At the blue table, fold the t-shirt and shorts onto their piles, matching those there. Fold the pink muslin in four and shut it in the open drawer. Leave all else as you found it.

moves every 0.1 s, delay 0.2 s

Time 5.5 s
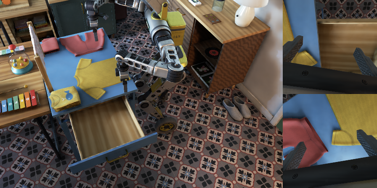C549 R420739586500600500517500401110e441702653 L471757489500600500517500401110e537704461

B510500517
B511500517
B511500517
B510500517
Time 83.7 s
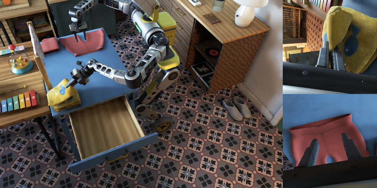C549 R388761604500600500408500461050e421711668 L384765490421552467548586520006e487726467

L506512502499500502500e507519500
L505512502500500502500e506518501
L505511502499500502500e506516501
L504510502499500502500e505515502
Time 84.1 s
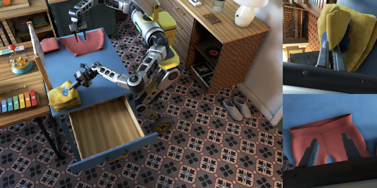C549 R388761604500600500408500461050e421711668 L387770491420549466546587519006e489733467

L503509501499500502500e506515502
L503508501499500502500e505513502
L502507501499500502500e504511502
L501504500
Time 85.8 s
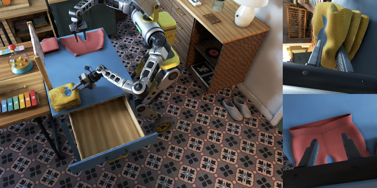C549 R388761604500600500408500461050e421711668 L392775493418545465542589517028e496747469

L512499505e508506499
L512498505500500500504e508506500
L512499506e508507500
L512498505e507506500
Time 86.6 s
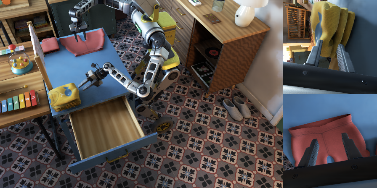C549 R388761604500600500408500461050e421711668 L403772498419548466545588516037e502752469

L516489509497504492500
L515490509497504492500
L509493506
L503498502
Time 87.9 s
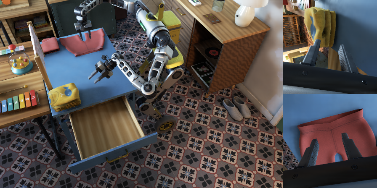C549 R399761610500600500407500463050e433711673 L421766508423557470558581505040e509748471

B445501486
B452500488
B463500490
L499501500500500499500 B476500494
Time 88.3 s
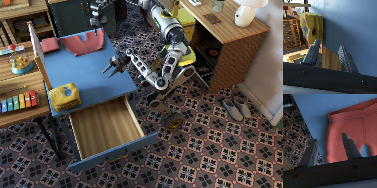C549 R424761624500600500406500467050e461711685 L441766521422557473558581502040e528748480

B490500497
B499500495
B502500486
B501500474
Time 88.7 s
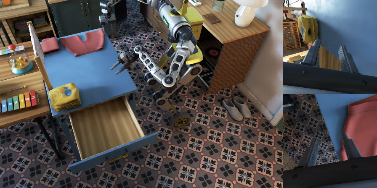C549 R436761630500600500405500469050e474711691 L451766527422557475559581501040e536748484

L500499501 B499500463
R500500501 B499500453
B499500445
R500500501 B500500437
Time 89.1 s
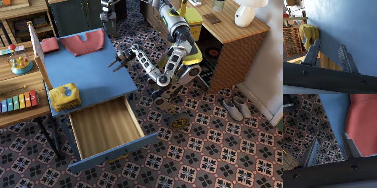C549 R439761641500600500402500478050e484711700 L444766538420557482559581495040e523748488

L500500501 B500500431
B500500427
B500500425
L500500500 B500500424
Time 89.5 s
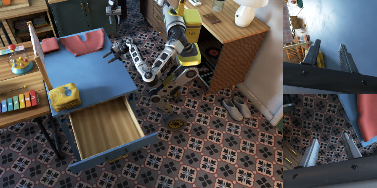C549 R449761666500600500400500498050e507711715 L434766563418557499557581484040e500749499

B500500424
B500500426
B500500430
B500500435
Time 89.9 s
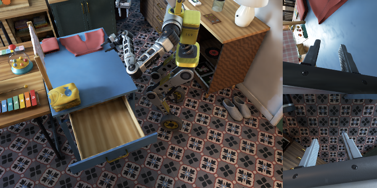C549 R467761691500600500402500521050e535711725 L428766595420557518551581471040e478749517

B500500442
B500500451
L500500499 B500500460
B500500470
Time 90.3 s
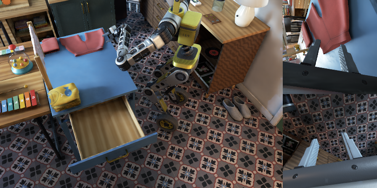C549 R487761708500600500408500540050e558711728 L430766621425557533545581462040e464749534

B500500481
R499500499 L500500499 B500500492
B506500499
L499500499 B518500501
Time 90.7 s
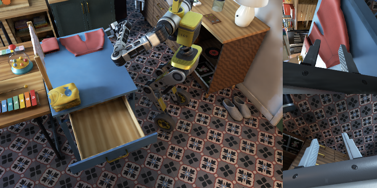C549 R495761714500600500412500547050e566711728 L432766631428557539542581458040e460748540

B532500500
B544500499
B553500499
B559500499
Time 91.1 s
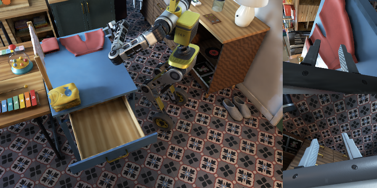C549 R487761718500600500412500547050e555711735 L423766636428557539541581458040e449748546

B560500500
B558500500
B553500499
B545500499
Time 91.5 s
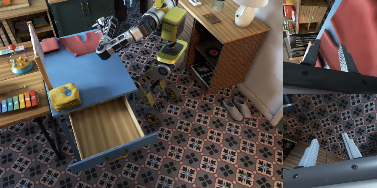C549 R467761730500600500412500547050e538711745 L403766648428557539542581458040e432748556

B533500500
B520500500
B507500501
B501500506
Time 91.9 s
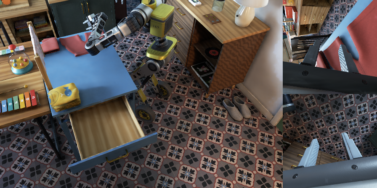C549 R449761741501600500412500547050e519711756 L385766659428558539542581458040e413748568

B500500514
B502500524
R499500500 B503500535
R499500499 L500500499 B504500544
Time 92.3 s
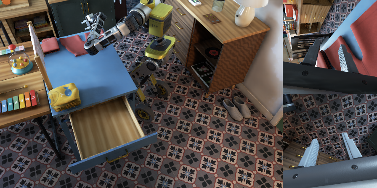C549 R445761739500600500410500545050e513711756 L383766655427557537543581459040e415748564

R499500499 B505500551
B506500558
B506500564
L500500499 B506500570
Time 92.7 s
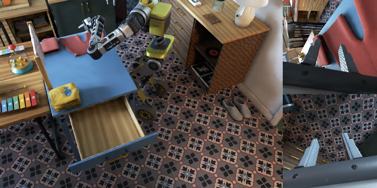C549 R428761729500600500405500531050e491711755 L379766637422557526548581466040e425748549

R500500499 B507501574
B507501577
B507501578
R500500500 B507500578
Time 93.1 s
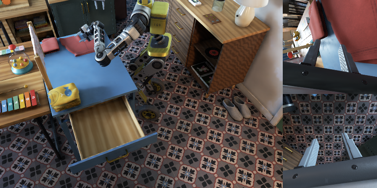C549 R405761708500600500400500510050e461711747 L378766607418557508554581477040e443748532

B507500578
B506500576
B506501572
B506501567
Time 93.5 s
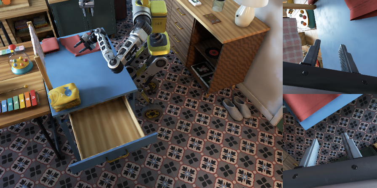C549 R387761680500600500401500485050e431711731 L385766576419557488558581491040e465748518

B505500562
B505500555
R500499501 B504500547
B503500539
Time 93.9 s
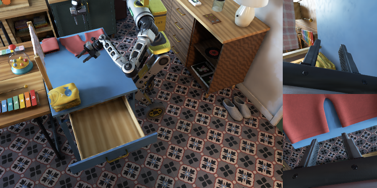C549 R378761656500600500405500468050e415711718 L395766554422557474559581502040e481748512

R500500501 B503500530
L500500501 B502500521
B501500511
R501500502 L499500501
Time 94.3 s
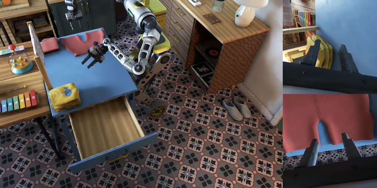C549 R374761639500600500410500456050e402711704 L404766539426557464558581509040e496748509

hold
R500500500
hold
hold
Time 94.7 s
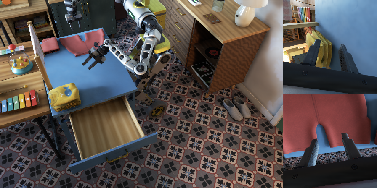C549 R374761638500600500411500455050e402711704 L405766538427557463558581510040e496748510

hold
hold
R500495500e500495500 L500495500e500495500
R500487500e500487500 L500487500e500487500
R500479500e500481500 L500480500e500481500
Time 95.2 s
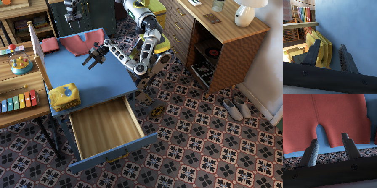C549 R374760637500600500411500455050e402710704 L405765538427557463558581510040e496748510

R500475500e500478500 L500475500e499478500
R500475500e500477500 L500474500e499477500
R500477500e500478500 L500477500e499478500
R500480500e500479500 L500480500e500480500
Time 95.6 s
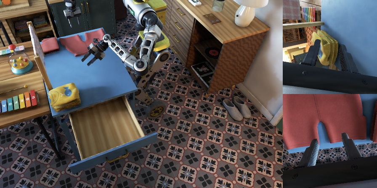C549 R374750637500600500411500455050e402701704 L405755538427557463558581510040e496738509

R500483500e500481500 L500483500e501481500
R500489500e500485500 L500489500e502484500
hold
hold
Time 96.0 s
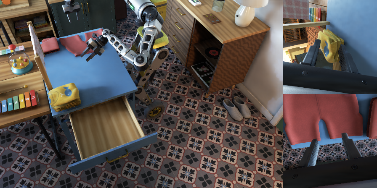C549 R374742637500600500411500455050e402693704 L405747538427557463558581510040e496730510

hold
L500499500
hold
R499500500 L500500501499501499500
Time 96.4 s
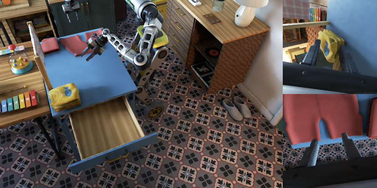C549 R374742637500600500411500455050e402692704 L405747538427557463558581510040e496730510

R496501501 L499500504498503497500
R493501501 L498500506496504496500
R491501501 L497501507496505495500
R491501501 L497501507496506494500
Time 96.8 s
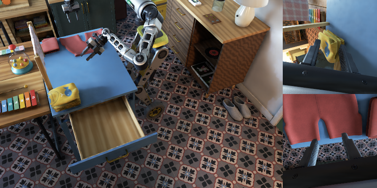C549 R372743638500600500411500455050e402693703 L404747540428559464561579505040e495729510

R491501502 L498500508495506494500
R491502502 L497500509495507494500
R491502501500501501500 L497501509495507493500
R491502501 L496501510494507493500
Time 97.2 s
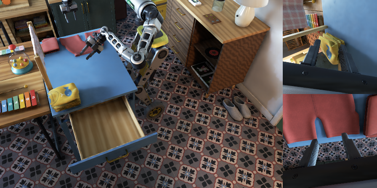C549 R368743639500600500411500455050e401693702 L403748543430563466568573493040e491728511

R490503502 L496502511494508493500
R490503502 L495501511494509493500
R490503501 L495502511494509493500
R489503501 L495502512494510492500
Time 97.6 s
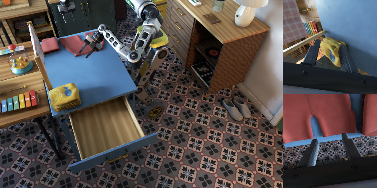C549 R364744639499600500411500455050e401693701 L401748548433567469574564478040e485726512

R489503502 L495502513494510492500e487491503
R490504502499501501497 L494502513494510492500
R490504501 L494503514494511492500
R490504501 L494504514494512492500
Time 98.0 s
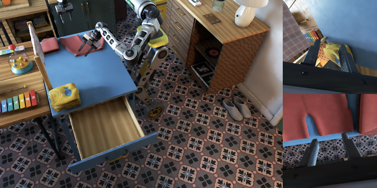C549 R359746640499600500410499456047e400694700 L399749553436572472576552461040e479723515

R490504501 L493503514494513492500
R490505501 L492503515494513492500
R490506501 L492504515494513492500
R491506501500501500500 L493505516495513492500
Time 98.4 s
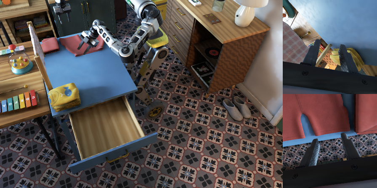C549 R355748640499600499410499456047e400695698 L396751560441577476572538442040e473721518

R491506501500501501500 L492504516495514492500
R491506500 L492504516494515492503
R492506500 L492505515494515493500
R492507501 L492506515495515493500e488492509
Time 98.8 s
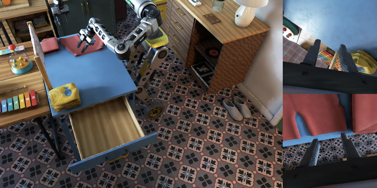C549 R351750641498600499410498457047e399696696 L393753566445582481563525427041e469719521

R493507501 L492506516495515493500
R493507500500501501500 L491505516495516493500
R493508500 L492507516495516493500
R494508500 L492506515495516493500
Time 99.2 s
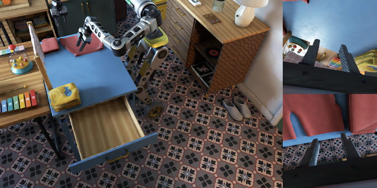C549 R348753641498600499410498457047e398697694 L389755573451586486546512412043e463716525

R494508500 L491506515496517493500
R494508500499501500500 L491507514497517494500
R495508500 L492508513497516495500
R496508500 L493508514496517495500
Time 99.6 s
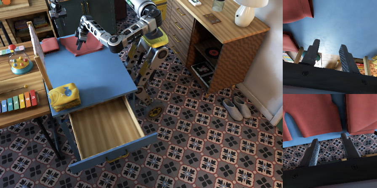C549 R344757641497600499409497458047e398699692 L385759581458590492520501402043e457714532

R496509500500500501500 L493507513497517495500
R496509500500500501497 L492507512497517495500
R496509500 L493508512497517495500
R496509500500501500500 L494508512498516496500
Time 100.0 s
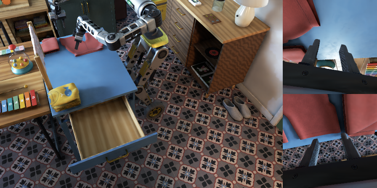C549 R343761641497600499409497458045e398700691 L382762586463593497497496400043e455714536

R497509499 L494508510499516496500
R498509499 L494509509499516496500
R498509500500500501500 L494508509498516497500e494497511
R498509500 L495508509498516497500
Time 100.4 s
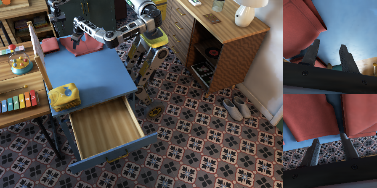C549 R341765641497600499409497459044e397703688 L379766591471596504469494405043e451714543

R498508500 L495507508499516497500
R498508500499501500500 L496509507500515497500
R499509500 L496508506500514498500
R499509499 L497508506500514498500
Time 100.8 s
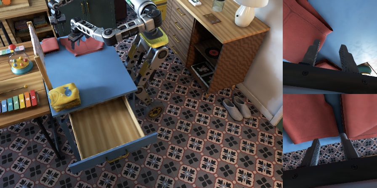C549 R340769641496600498409496460044e397705688 L377770595477597508446494416043e449714548

R499508499 L497508505500514498500
R499507500 L497507504500513498500
R499507500 L498507503500513499500
R499508500500501501500 L499507503501512499500
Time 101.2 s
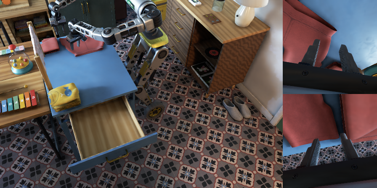C549 R340773641496600498408496460044e397706687 L376773597482598513430496429043e447715553

R500508500 L498507502501511499500
R500507500 L498507503501511499500
R500506500 L499507502500511499500
R500506499 L500506501500510499500
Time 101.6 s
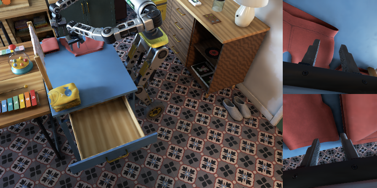C549 R340776641495600498408495461044e397708687 L375776598486598517418498443043e447717557

R500506500 L500505501501509500500
R500505500 L499505500501509500500
R500505500 L499505500501508500500
R500504500 L500504501501506500500
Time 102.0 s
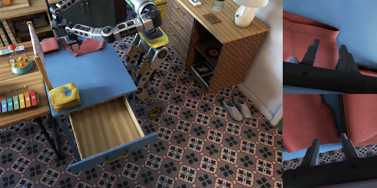C549 R340778641495600498408495461044e397709686 L375778599489598519411499454043e447717559

hold
hold
hold
R498506500 L500506498
R497512499 L500512498
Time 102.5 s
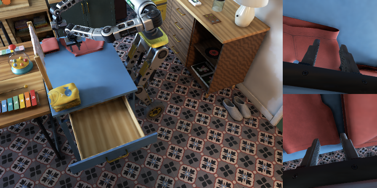C549 R340780640495600498408495461044e397710686 L375780599491597521408500461043e446718561

R498515498 L500515498
R498514499 L500514498
R498511500 L501511499
R499508499 L500507500
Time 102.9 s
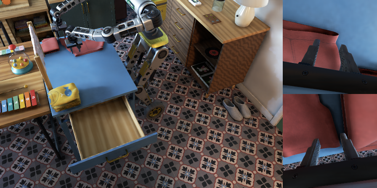C549 R339785640495600498408495461044e398713683 L375785598491597521408500461043e447721562

R500507500 L500506500
R500507500 L500507500
R500507500 L500507500
R500506500 L500506500
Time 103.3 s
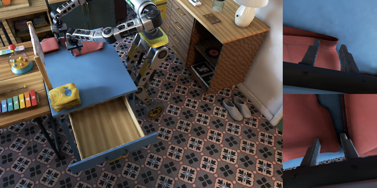C549 R338789640495600498408495461044e398714681 L375788598491597521408500461043e447722563

R500505500
hold
hold
R501503501500500500495 L501502500500500499496
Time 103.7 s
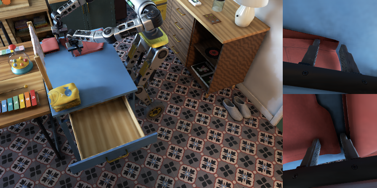C549 R338790640495600498408495461044e398715680 L375790598491597521408500461043e447723564

R503504501500500500490 L502502501500500499491
R503504501 L502502501
R503503502500500500495 L502502501500500500495
R503503502 L503502501
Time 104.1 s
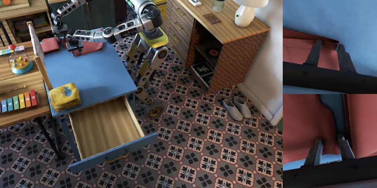C549 R339790640495600498408495461034e398715682 L375790598492597521408500461034e447723564

R502503502500500500496 L503502501500500500495
R503503502 L503502501
R503503502500500500495 L503502501500500500495
R503503503 L504502501
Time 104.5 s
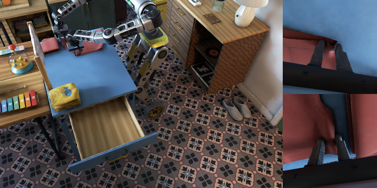C549 R340790640495600498408495461024e398715683 L376790598491597521408500461024e448723562

R503503502500500500495 L503502501500500500495
R503503503 L503502501e499499497
R503503503501500500493 L504502501500500499493e500498497
R505503503501500500493 L505502501500500499493e501500496
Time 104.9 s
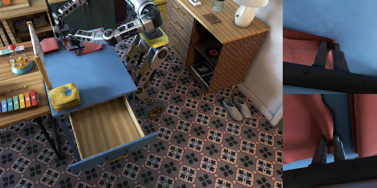C549 R341790641495600497408494461014e398714685 L378790599491597521408500461015e448723560

R505503503500500500495 L505503501499500500495
L504502501
L502502500500500499500
hold
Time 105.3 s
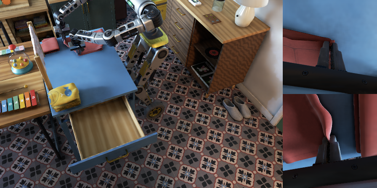C549 R343790642494600497408494461004e399714687 L379790600490597521408499461003e449723558

hold
hold
hold
R503497503 L502499500499500501500
R506491504500500501500 L503495501498500502500
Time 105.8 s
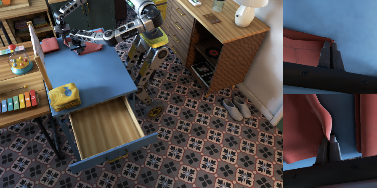C549 R343790642495600497408494461004e399714687 L379790600491597521408500461003e449723558

R507485504499500502500 L504492501498500502500
R508483504498500501500 L505491502498499503500
R509482504498500501500 L505491502498499503500
R511482505498500501500 L506491502498500503500
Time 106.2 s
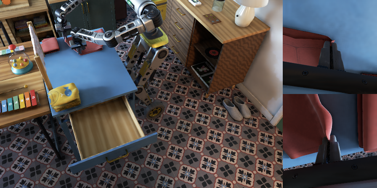C549 R346785643493600496408492461004e400711694 L381787600487598518408495460003e449723554

R512482505498500502500 L507490503497500503500
R513482506498501502500 L507490503497499504500
R515482507498500501500 L508490503498499504500
R516482507498500501500e509488522 L509490503497500504500
